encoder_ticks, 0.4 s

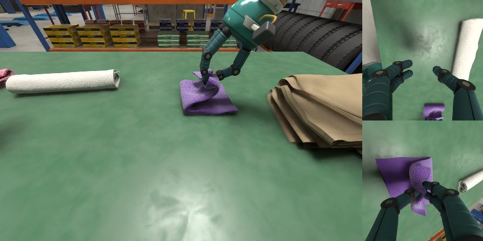R joints 103 52 -110 91 -50 35 123, 504 -66 894, 4 49 -87, -4 87 49, 0, tips 0 -12 145, 12 6 147, -12 4 148. L joints 107 93 -102 117 -77 72 44, 395 344 980, 2 -3 -100, 100 5 2, 41, tips 0 30 146, 12 -28 147, -12 -28 146. Torso joints 479. Base. Head 0 43. Camera 191 0 1039, 73 0 -68, 0 -100 0
3217,2636,798,3085,1483,2451,3448,0,0,-12,145,12,6,147,-12,4,148,3262,3101,884,3374,1173,2863,2547,41,0,30,146,12,-28,147,-12,-28,146,479,0,0,2048,2048,2536

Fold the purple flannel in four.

3116,2670,859,3062,1524,2443,3338,0,0,13,133,12,-13,137,-12,-17,136,3262,3101,884,3374,1173,2863,2547,41,0,30,146,12,-29,146,-12,-29,146,479,0,0,2048,2048,2536
